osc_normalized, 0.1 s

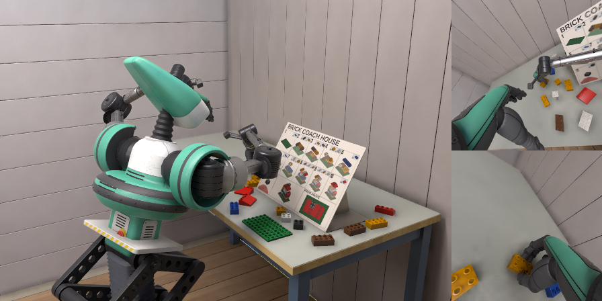R 702 94 784, 1 0 -100, 93 37 1, 27, tips 15 25 125, 24 67 126, 6 67 125, -10 40 66, -21 39 59. L 450 153 1035, -1 0 -100, -100 0 1, 96, tips 15 12 123, 21 -106 124, 4 -106 125, -13 -107 122, -28 -104 102. Base. Camera -703 -1048 1426, 70 65 -30, 68 -74 -1

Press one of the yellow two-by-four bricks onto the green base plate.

[0.000, 0.000, 0.000, 0.000, 0.000, 0.000, 0.78, 0.000, 0.013, -0.009, 0.000, 0.000, 0.000, -0.001, -0.008, -0.004, 0.000, 0.000, -0.008, 0.001, 0.000, -0.009, 0.000, 0.000, 0.000, 0.000, 0.000, 0.000, -1.00, 0.000, 0.000, 0.000, 0.000, 0.000, 0.000, 0.000, 0.000, 0.000, 0.000, 0.000, 0.000, 0.000, 0.000, 0.000, 0.000, 0.000, 0.000]
